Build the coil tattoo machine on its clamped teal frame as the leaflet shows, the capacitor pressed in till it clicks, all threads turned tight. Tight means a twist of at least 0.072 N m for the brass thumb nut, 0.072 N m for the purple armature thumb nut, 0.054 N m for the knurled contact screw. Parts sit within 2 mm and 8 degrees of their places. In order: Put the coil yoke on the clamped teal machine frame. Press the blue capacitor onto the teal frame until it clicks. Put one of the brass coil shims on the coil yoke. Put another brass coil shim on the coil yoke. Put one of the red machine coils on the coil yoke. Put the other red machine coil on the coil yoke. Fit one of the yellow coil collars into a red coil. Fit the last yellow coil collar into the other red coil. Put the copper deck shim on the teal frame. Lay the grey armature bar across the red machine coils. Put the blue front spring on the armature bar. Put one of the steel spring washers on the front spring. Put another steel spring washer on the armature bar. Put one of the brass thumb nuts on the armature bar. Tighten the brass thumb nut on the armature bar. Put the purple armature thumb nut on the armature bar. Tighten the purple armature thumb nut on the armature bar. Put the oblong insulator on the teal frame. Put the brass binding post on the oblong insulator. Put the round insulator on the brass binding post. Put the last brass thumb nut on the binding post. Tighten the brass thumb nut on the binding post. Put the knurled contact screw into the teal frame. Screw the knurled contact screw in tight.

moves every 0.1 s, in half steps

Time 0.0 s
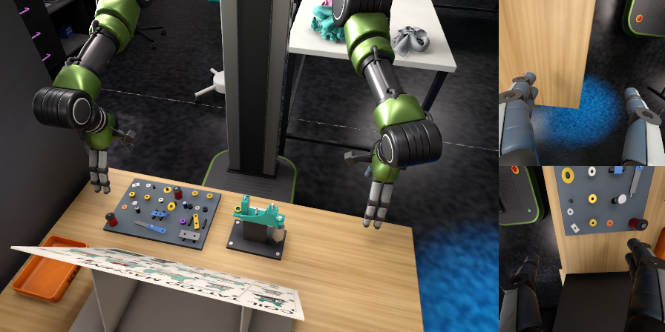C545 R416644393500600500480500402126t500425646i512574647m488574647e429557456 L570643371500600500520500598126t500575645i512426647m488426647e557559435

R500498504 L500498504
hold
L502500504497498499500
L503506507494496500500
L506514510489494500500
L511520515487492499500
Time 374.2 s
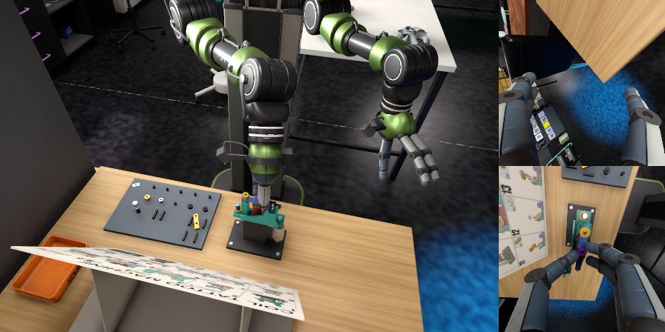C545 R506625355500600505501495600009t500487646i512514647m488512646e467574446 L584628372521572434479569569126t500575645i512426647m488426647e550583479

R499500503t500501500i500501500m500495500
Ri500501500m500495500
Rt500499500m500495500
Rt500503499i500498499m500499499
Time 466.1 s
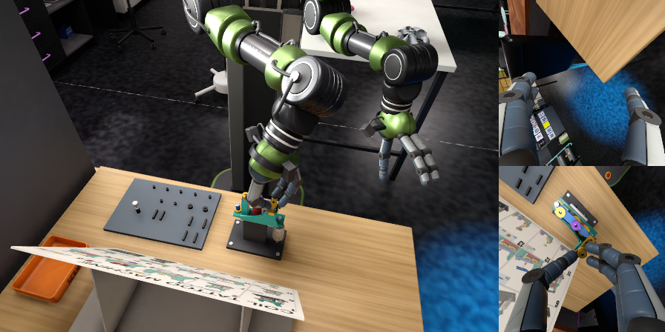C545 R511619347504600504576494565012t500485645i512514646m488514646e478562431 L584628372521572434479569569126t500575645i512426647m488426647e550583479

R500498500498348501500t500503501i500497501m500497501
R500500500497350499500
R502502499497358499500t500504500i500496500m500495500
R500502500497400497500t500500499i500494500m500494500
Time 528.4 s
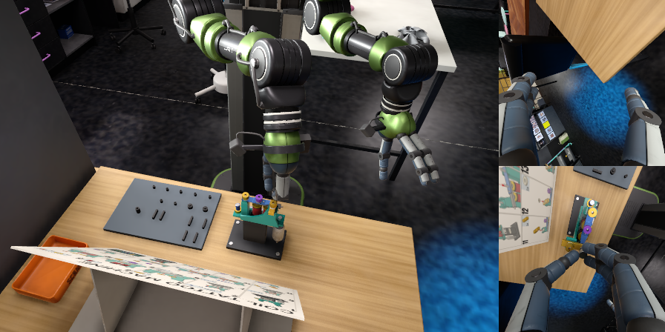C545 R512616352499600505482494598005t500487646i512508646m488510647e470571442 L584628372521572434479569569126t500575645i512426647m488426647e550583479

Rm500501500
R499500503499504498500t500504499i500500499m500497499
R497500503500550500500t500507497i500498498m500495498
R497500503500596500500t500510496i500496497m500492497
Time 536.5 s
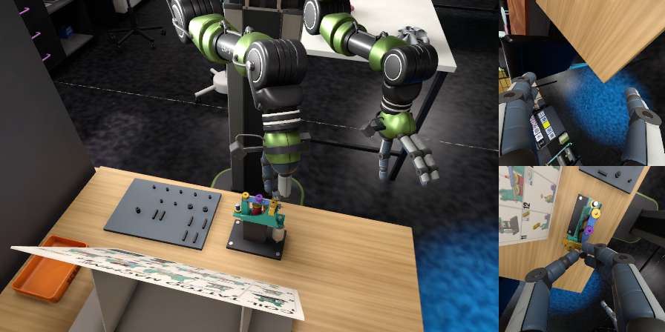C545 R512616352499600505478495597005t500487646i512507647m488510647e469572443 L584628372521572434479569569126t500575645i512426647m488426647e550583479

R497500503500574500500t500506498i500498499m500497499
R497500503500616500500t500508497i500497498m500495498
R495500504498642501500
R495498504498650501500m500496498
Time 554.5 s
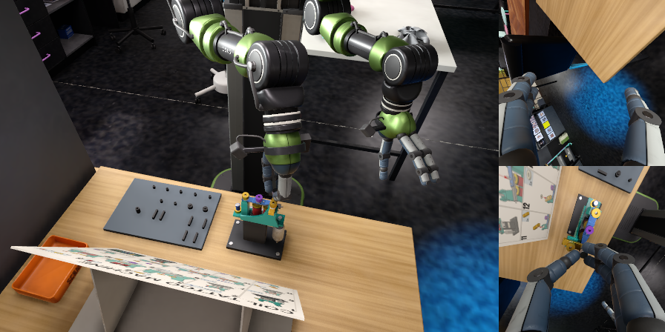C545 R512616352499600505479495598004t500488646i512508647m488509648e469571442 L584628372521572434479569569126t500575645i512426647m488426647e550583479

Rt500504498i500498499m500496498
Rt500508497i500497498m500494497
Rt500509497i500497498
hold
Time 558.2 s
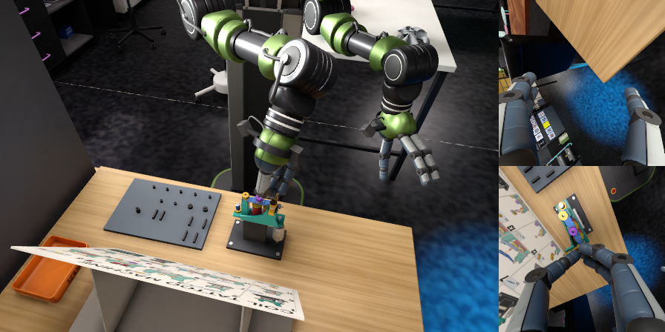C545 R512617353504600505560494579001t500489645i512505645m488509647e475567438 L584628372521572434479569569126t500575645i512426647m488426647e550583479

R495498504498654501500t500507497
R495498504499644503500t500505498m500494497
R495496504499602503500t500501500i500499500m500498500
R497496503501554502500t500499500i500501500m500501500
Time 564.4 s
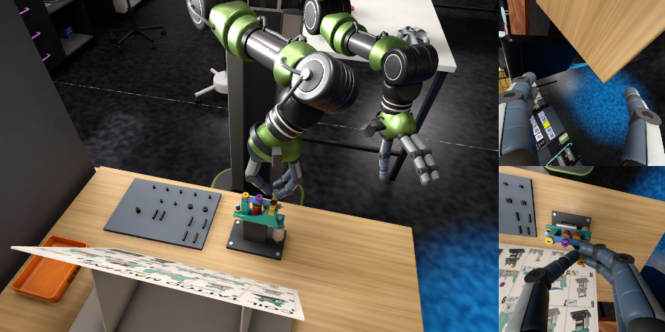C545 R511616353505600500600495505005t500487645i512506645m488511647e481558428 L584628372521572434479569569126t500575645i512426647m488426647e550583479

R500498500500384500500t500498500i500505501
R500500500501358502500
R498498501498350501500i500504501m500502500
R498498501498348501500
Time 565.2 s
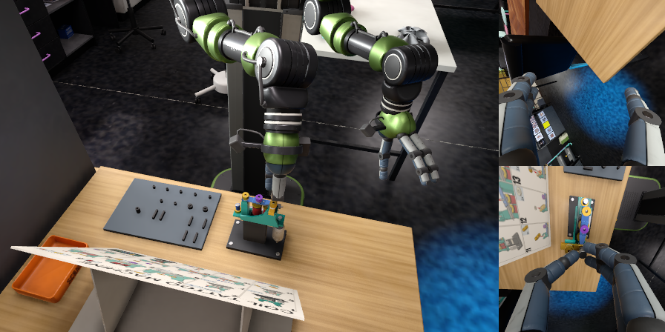C545 R512616352499600506493494600005t500488645i512510647m488510647e471571442 L584628372521572434479569569126t500575645i512426647m488426647e550583479

Rt500499500i500495500m500497500
Rt500502499i500499499m500498499
R497500503500524500500t500506498i500498498m500497498
R496500502500572500500t500509497i500496497m500494497
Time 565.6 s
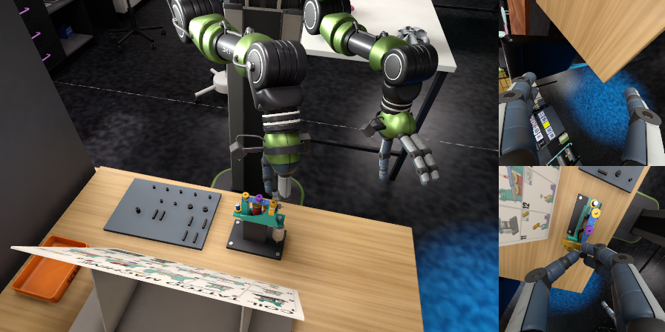C545 R512616352499600505481495598003t500488645i512507646m488509647e469572443 L584628372521572434479569569126t500575645i512426647m488426647e550583479

R494500502500616500500t500506498i500497499m500495498
R495500504500642500500t500506498
R493500505498650501500t500506498
R496498506498654501500t500507497i500498499m500495498
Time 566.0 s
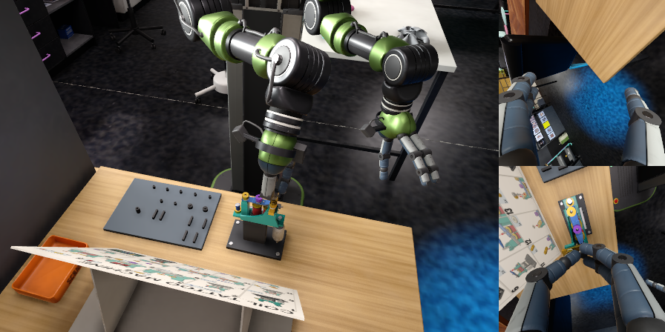C545 R512617352503600505551494586000t500489645i512505645m488508646e475568439 L584628372521572434479569569126t500575645i512426647m488426647e550583479

R496498506498654501500t500508497i500497499
R496498506500654500500m500494498
R496498506501626502500t500504499i500499500m500497499
R497498503501578502500t500499500i500501500m500499500
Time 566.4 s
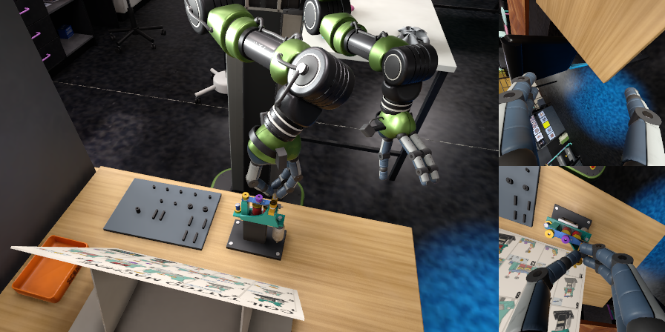C545 R511617353506600500598494517000t500490645i512505646m488508646e480559430 L584628372521572434479569569126t500575645i512426647m488426647e550583479

Rt500498500i500502500m500501500
R497496503t500497500i500503500m500503500
R497494503500500500500t500496500i500505500m500504500
Rm500504500
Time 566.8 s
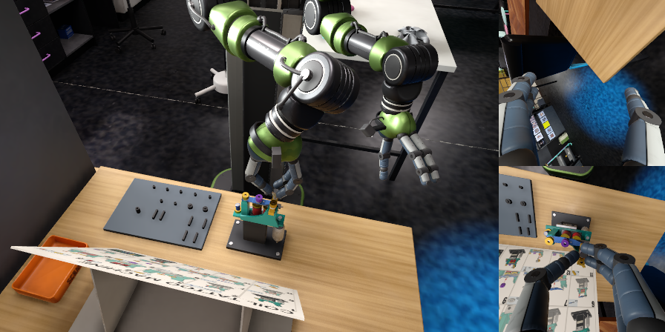C545 R511616353505600500600495502004t500488645i512507645m488511647e481557428 L584628372521572434479569569126t500575645i512426647m488426647e550583479

R500496500500472500500t500498500
R500498500500428500500i500504501
R500498500500384500500t500499500i500504501m500501500
R500498500500360500500m500501500
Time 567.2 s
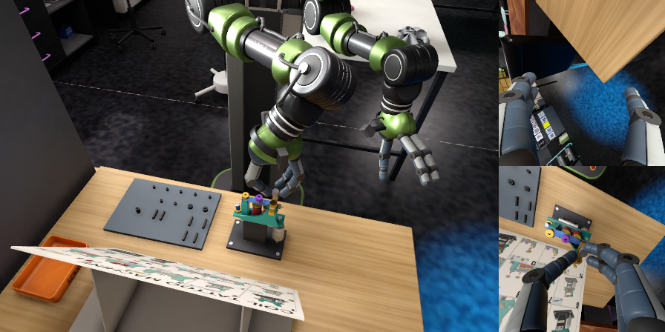C545 R512616353506600502594494534011t500485645i512512646m488514647e480561432 L584628372521572434479569569126t500575645i512426647m488426647e550583479

R498498501498350501500
R498498501498348501500i500502500m500501500
R500500500498346501500t500504500i500496500m500495500
R502500499497348499500
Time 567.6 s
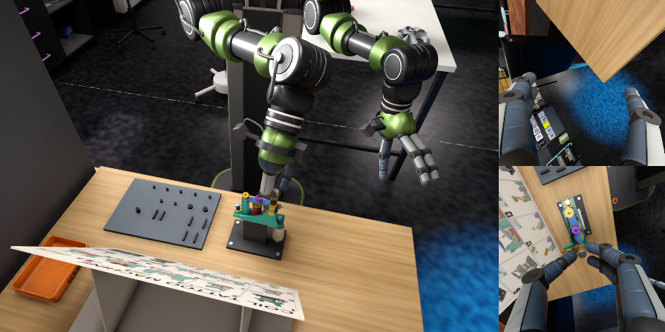C545 R512616353501600506534493594012t500485645i512514646m488514647e473569440 L584628372521572434479569569126t500575645i512426647m488426647e550583479

R501502497496374500500
R500502500495422498500t500499500i500496500m500495500
Ri500496500m500495500
R499500503499492498500i500496500m500500499
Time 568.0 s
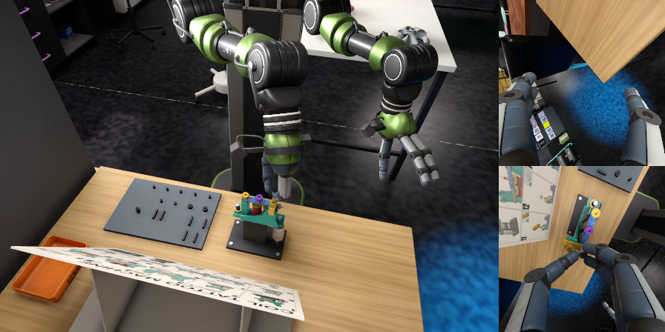C545 R512617352498600504479495598005t500487645i512509646m488509647e469572443 L584628372521572434479569569126t500575645i512426647m488426647e550583479

R496500502500526500500i500496500m500501499
R496500502502574499500t500502500i500499500m500497499
R494498502499616498500t500506498i500498498m500494498
R494498502499640498500t500509496i500496497m500491497
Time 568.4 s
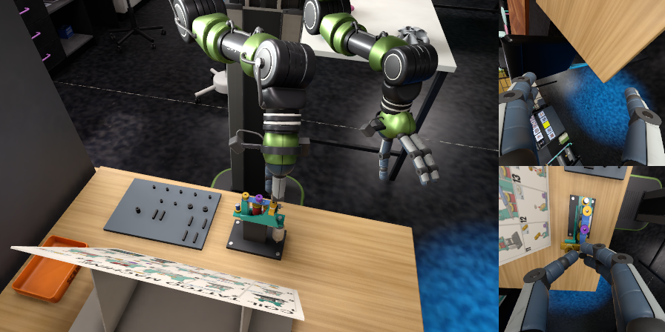C545 R512617353500600506501494600004t500486645i512506646m488509647e471571442 L584628372521572434479569569126t500575645i512426647m488426647e550583479

R494498502498650501500t500507497
R495498504498654501500i500498499
R495498504499654503500t500506498i500498500
R496498506499654503500t500504499i500500501m500493498
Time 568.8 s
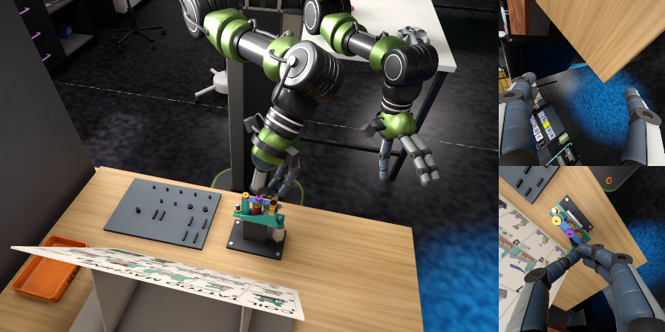C545 R512617353505600503583494555000t500489644i512502644m488508646e478564435 L584628372521572434479569569126t500575645i512426647m488426647e550583479

R496498506501626502500t500502499i500501500m500497499
R497498503501578502500t500499500m500499500
R497496503t500498500i500504500m500501499
R499494503t500496500i500506501m500502499
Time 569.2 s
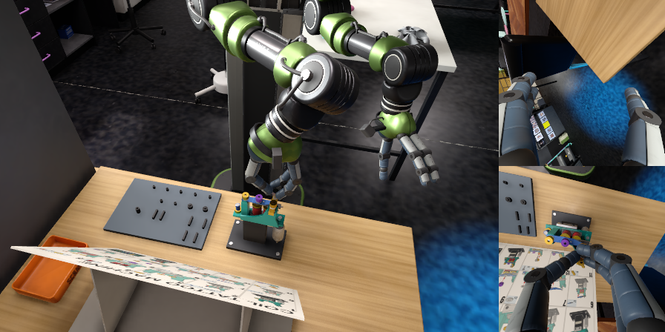C545 R511617353505600500600495504000t500489644i512501643m488509647e481557428 L584628372521572434479569569126t500575645i512426647m488426647e550583479

R499494503500500500500t500496500m500502499
Rt500499500m500502500
Rt500501500i500503501
Rt500501500i500505501m500503500
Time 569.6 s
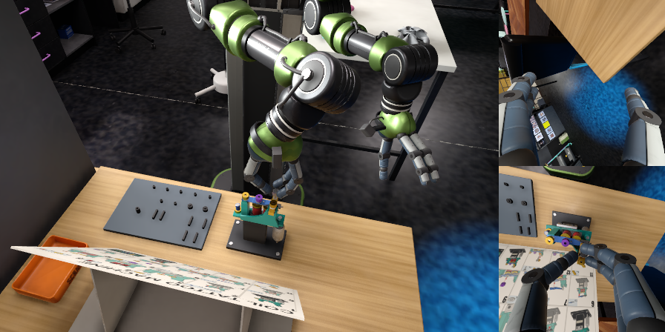C545 R511616353505600500600495503006t500487644i512507644m488512646e482557428 L584628372521572434479569569126t500575645i512426647m488426647e550583479

Rt500499501i500506502m500503500
Rt500498501i500506502
Rt500498501i500505501
Rt500498501i500503501
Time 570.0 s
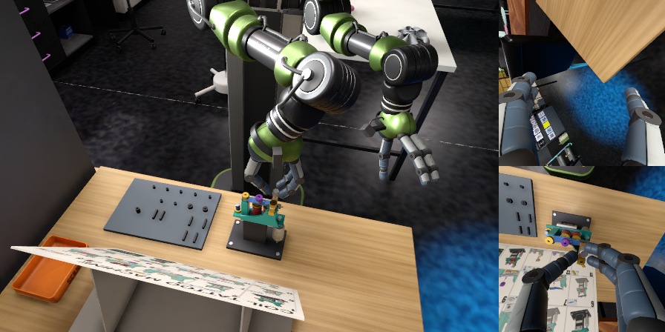C545 R512616353505600500600495503011t500485645i512513646m488514646e482557428 L584628372521572434479569569126t500575645i512426647m488426647e550583479

R497498503500492500500
R498498501499452498500i500501501
R500498500499406498500
R500498500500370500500
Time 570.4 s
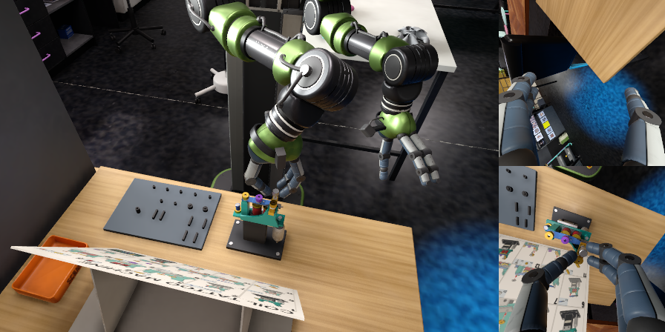C545 R512616353506600501597494525014t500484645i512515647m488515646e480560430 L584628372521572434479569569126t500575645i512426647m488426647e550583479

R498498501498354501500
R498498501498348501500
R498498501498346501500t500504500i500495500m500496500
R500500500498346501500t500505500
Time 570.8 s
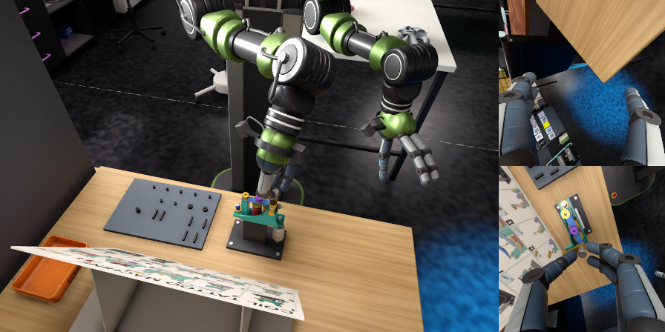C545 R512616353502600506544494590013t500485645i512514647m488514646e474568439 L584628372521572434479569569126t500575645i512426647m488426647e550583479

R500502500496356500500i500494500m500496500
R502502499496398500500t500499500i500494500m500495500
R500502500t500499500i500494500m500495500
R499500503499482498500t500501500i500497500m500501500
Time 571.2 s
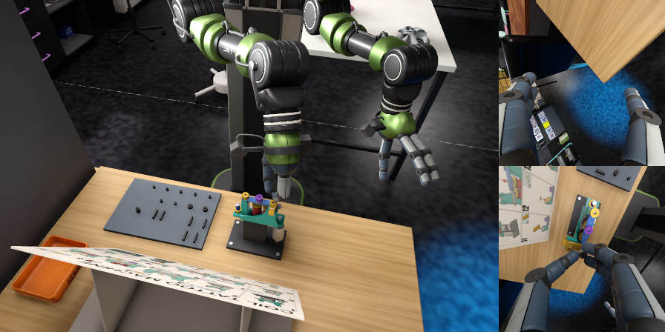C545 R512617352498600505480495598005t500487646i512507647m488509647e470572443 L584628372521572434479569569126t500575645i512426647m488426647e550583479

R499500503499504498500t500505499i500498499m500499499
R496500502501548497500t500508497i500497497m500496498
R494500502502596499500
R495498504500632500500i500496498m500495498
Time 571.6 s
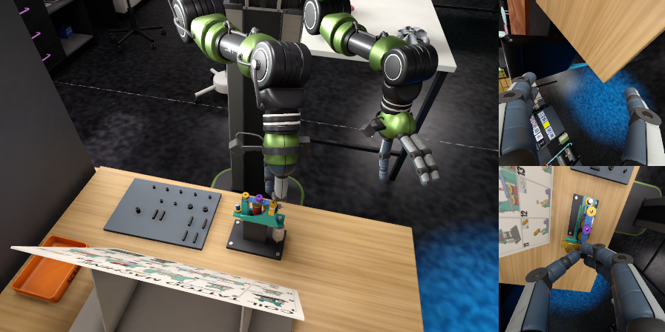C545 R512617352500600506501494600001t500489645i512505645m488509646e471571442 L584628372521572434479569569126t500575645i512426647m488426647e550583479

R493498505498648501500t500506498m500495498
R496498506498652501500t500507497
R496498506498654501500t500508497m500494498
R496498506501654502500i500499500
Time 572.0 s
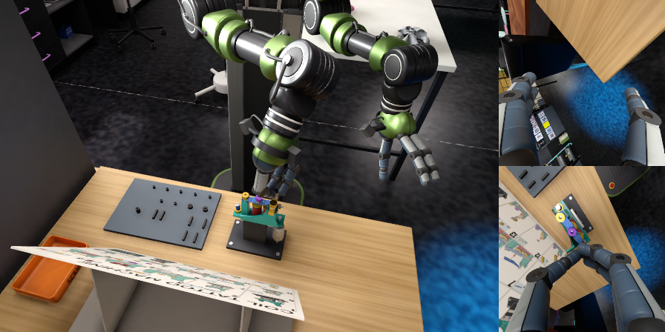C545 R512617352505600503576494565000t500490644i512501644m488509646e477565436 L584628372521572434479569569126t500575645i512426647m488426647e550583479

R497498508501646502500t500505498m500496498
R499498507502604504500t500501500m500499500
R499498507501556502500t500498501i500502501m500503501
R500498504t500496501i500505501m500504501
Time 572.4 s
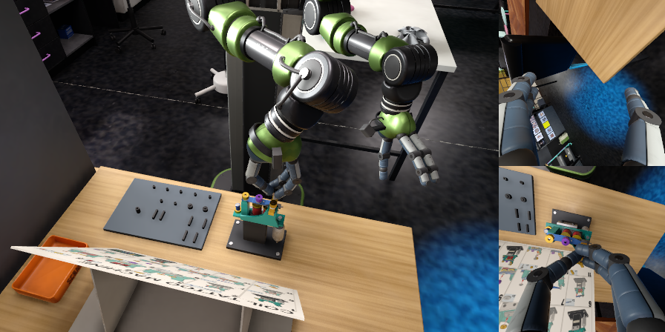C545 R511616353505600499600495504000t500491645i512499643m488508646e481558428 L584628372521572434479569569126t500575645i512426647m488426647e550583479

R500496504t500495500i500506501m500505500
Ri500507501m500505500
R499496503500498500500i500507501m500504500
Rm500502500
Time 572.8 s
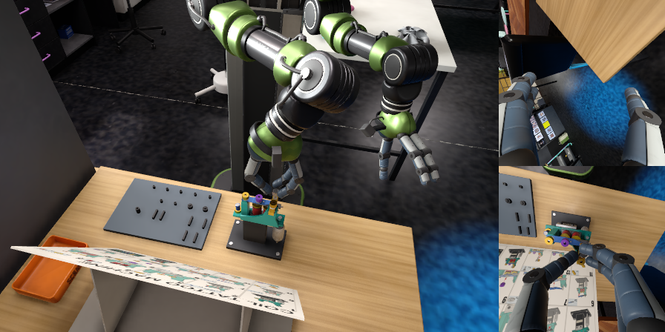C545 R512616353505600499600495502006t500486645i512506644m488513646e481557428 L584628372521572434479569569126t500575645i512426647m488426647e550583479

Ri500506501
Rt500499501i500506502m500501501
Rt500498501i500506502
hold
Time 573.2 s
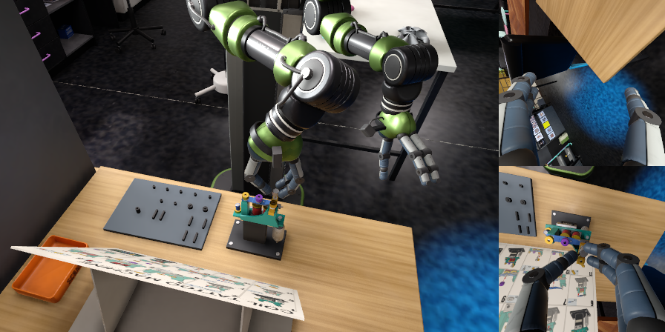C545 R512616353505600499600495503011t500485645i512512646m488514647e481557428 L584628372521572434479569569126t500575645i512426647m488426647e550583479

Ri500503501
R498500501500490500500t500497500i500504501m500502500
R501500497500470500500
R505500496500452500500t500498500
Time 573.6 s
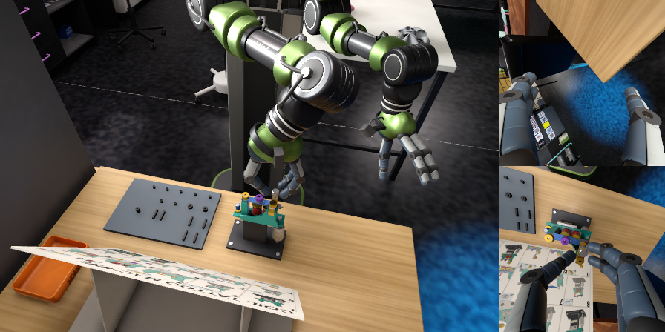C545 R512616352505600500599495512017t500482645i512516647m488516647e481558428 L584628372521572434479569569126t500575645i512426647m488426647e550583479

R504500494500444500500i500501500
R503500497500454500500
R502498499500472500500
R500500500t500501500i500499500m500499500
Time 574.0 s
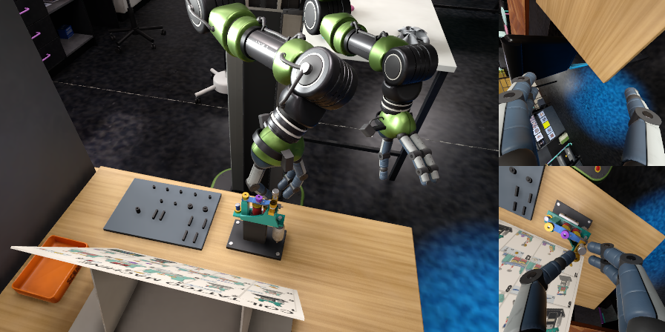C545 R513616352505600502593495536018t500482645i512517647m488517647e481560431 L584628372521572434479569569126t500575645i512426647m488426647e550583479

R499504503
R499506503t500505500i500495500m500494500
R499504503t500505500i500494500
Rt500505500m500494500
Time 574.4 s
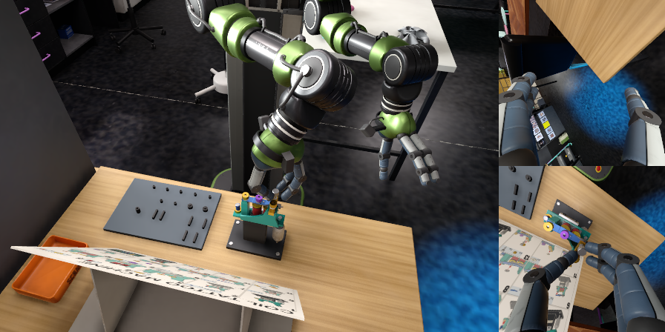C545 R513617351505600502593495536011t500486646i512513647m488513647e481560431 L584628372521572434479569569126t500575645i512426647m488426647e550583479

Rt500505500i500494500m500494500
Rt500505500i500500499m500494500
Rt500500499i500500499m500494500
Rt500510495i500490496m500493496
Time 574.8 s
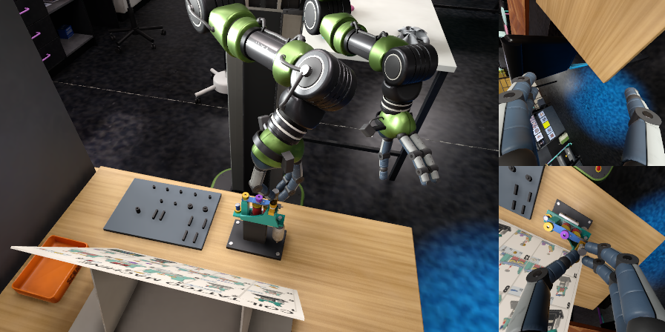C545 R513617351505600502593495536005t500488646i512513647m488506647e481560431 L584628372521572434479569569126t500575645i512426647m488426647e550583479

Rt500518490i500482493m500488493
Rt500516492i500484493m500491494
Rt500514493m500495497
Rt500516492i500482492m500495497
Rt500519490i500480491m500494496
Rt500521489i500478490m500492496
Rt500523487i500476489m500491495
R499496503498516501500
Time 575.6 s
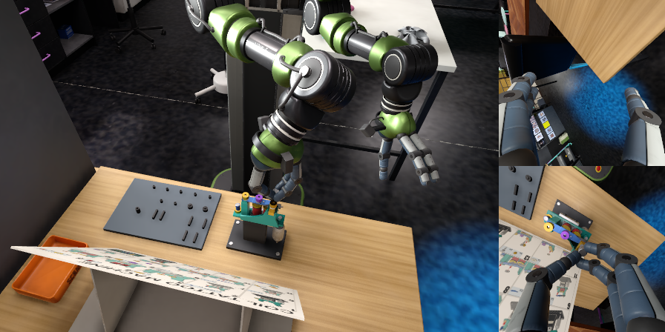C545 R512618351505600502593495536000t500491644i512512647m488497642e481560431 L584628372521572434479569569126t500575645i512426647m488426647e550583479

R497496503498546501500
R494496502500574500500i500476488
R494496502500588500500
R495496504500578500500
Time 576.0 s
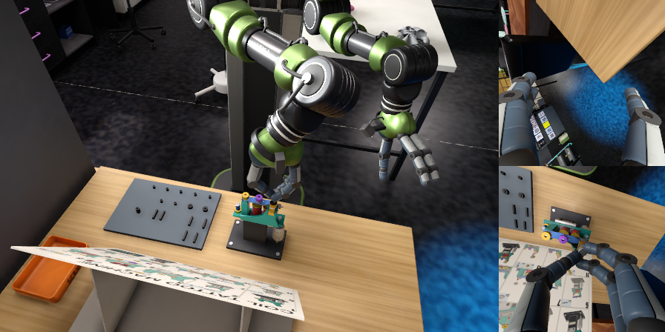C545 R512618351505600500599495510000t500491644i512511647m488497642e482556426 L584628372521572434479569569126t500575645i512426647m488426647e550583479

R495496504500550500500
hold
hold
hold
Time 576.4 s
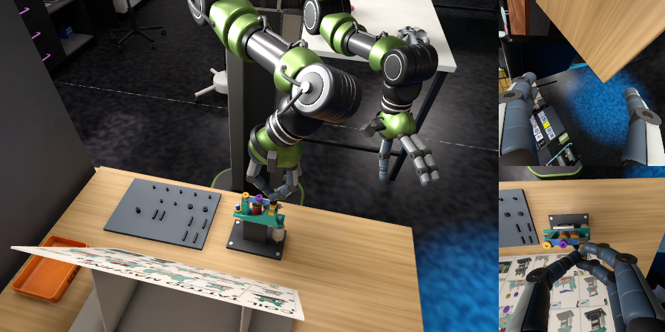C545 R512618352505600499598495482000t500491644i512511647m488497642e483553424 L584628372521572434479569569126t500575645i512426647m488426647e550583479

hold
Rt500511495i500487495m500496498
R499494503t500499500i500499500m500499500
R499492503t500499500i500501500m500502500
R499490503m500501500
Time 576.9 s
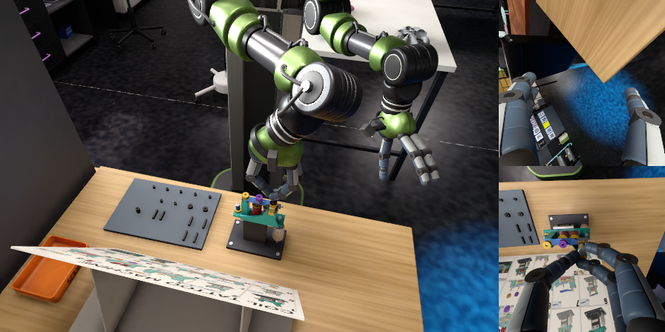C545 R512617352505600499598495482000t500488645i512513648m488498642e483553424 L584628372521572434479569569126t500575645i512426647m488426647e550583479

Rt500500499i500501499m500502499
Rt500499499i500502499m500503500
Rt500493500i500505499m500512502
Rt500494501m500514504
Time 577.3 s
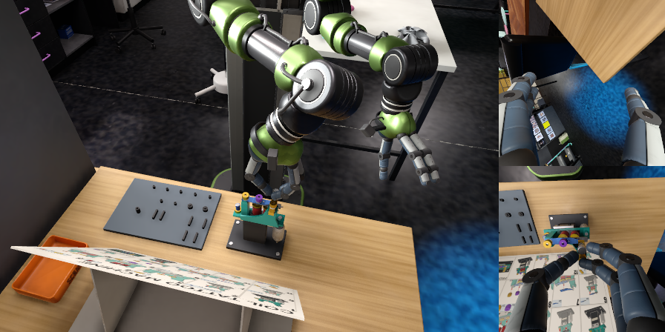C545 R512616351505600499598495482008t500485644i512516646m488504643e483553424 L584628372521572434479569569126t500575645i512426647m488426647e550583479

Ri500502500m500513504
Rt500498501m500509503
hold
Rm500503501
hold
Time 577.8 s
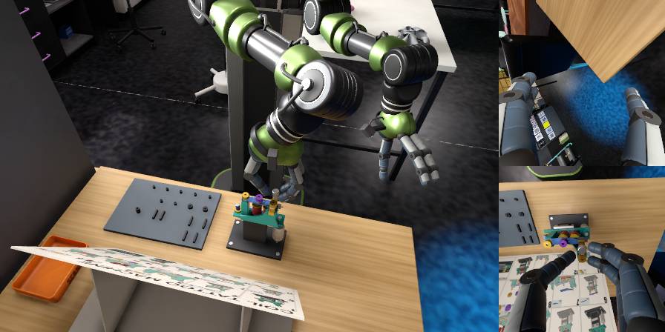C545 R512616352505600499598495482017t500482645i512517646m488515646e483553424 L584628372521572434479569569126t500575645i512426647m488426647e550583479

hold
R501498502500470500500m500501500
R501498502500438500500
R503498503500414500500
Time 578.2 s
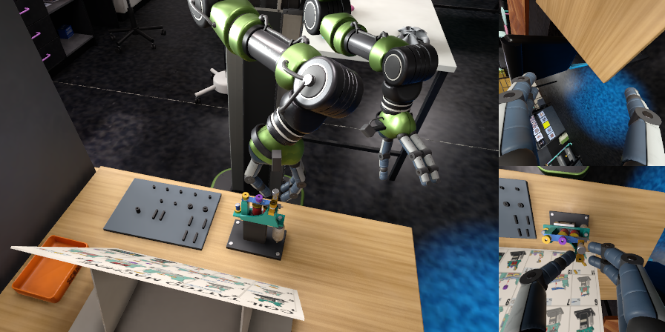C545 R512616351506600500600494496018t500482645i512517646m488517646e482555425 L584628372521572434479569569126t500575645i512426647m488426647e550583479

R502498504498412501500
R502502504498436501500t500504499i500497499m500497499
R499506503t500502500i500497500m500497500
Rt500504500i500496500m500496500
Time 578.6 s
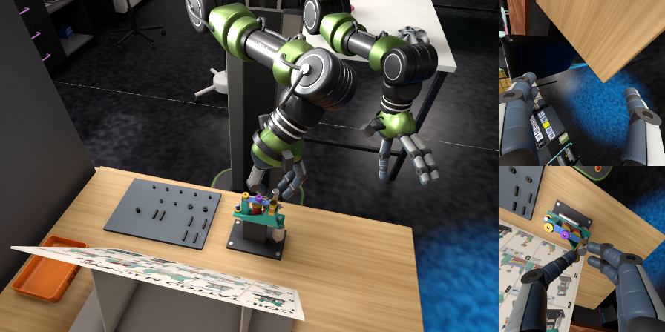C545 R512617352505600502593495536014t500484645i512515646m488515646e481560431 L584628372521572434479569569126t500575645i512426647m488426647e550583479

Rt500503501i500496501m500496501
Rt500504500i500496500m500496500
R499498503500500500500t500504500i500498500m500495500
Rt500505500i500500499m500495500
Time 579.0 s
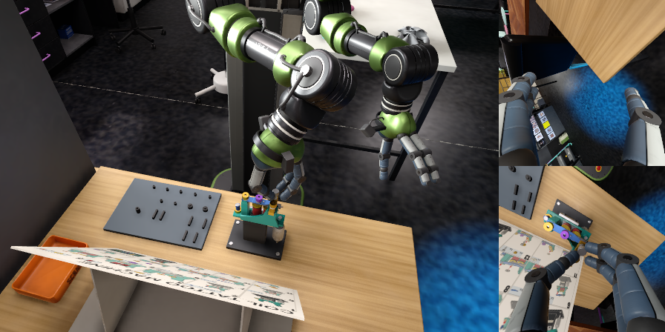C545 R513617351505600502593495536007t500488645i512513647m488510647e481560431 L584628372521572434479569569126t500575645i512426647m488426647e550583479

Rt500499500m500495500
Rt500499500m500495500
Rt500510496i500491497m500494497
Rt500520490i500484494m500488493
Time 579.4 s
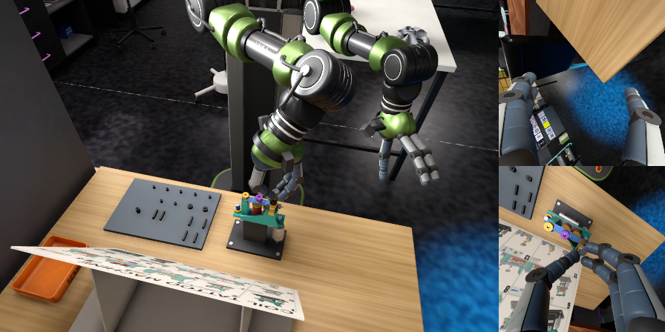C545 R512617351505600502593495536002t500490645i512513646m488504645e481560431 L584628372521572434479569569126t500575645i512426647m488426647e550583479

Rt500517492i500486495m500491495
Rt500512494i500489496m500497498
Rt500513493i500486494m500497498
Rt500512494i500487495m500498499
R499498503500504500500t500514493i500486494m500497498
R499498503500530500500t500516492i500484493m500495497
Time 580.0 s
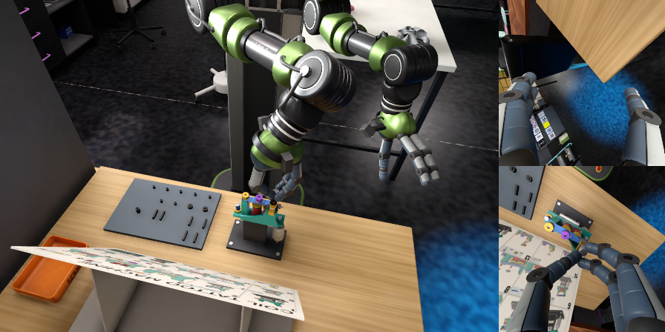C545 R512617351505600502593495536000t500491644i512513646m488500643e481560431 L584628372521572434479569569126t500575645i512426647m488426647e550583479

R497498503500560500500t500518490i500482492m500493496
R495496504500584500500t500521489i500480491m500491496
R495496504500588500500t500523487i500478490m500490495
R497496503500566500500
